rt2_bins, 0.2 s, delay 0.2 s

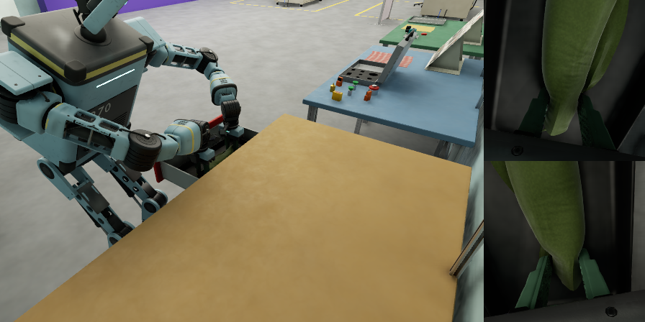R 358 151 670, 1 0 -100, 98 -21 1, 33. L 398 360 672, 0 0 -100, -98 21 0, 34. Base. Camera 895 -703 1438, -32 75 -58, 92 38 -1

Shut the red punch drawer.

0 129 128 128 128 128 128 176 128 128 128 128 128 128 176 128 128 128
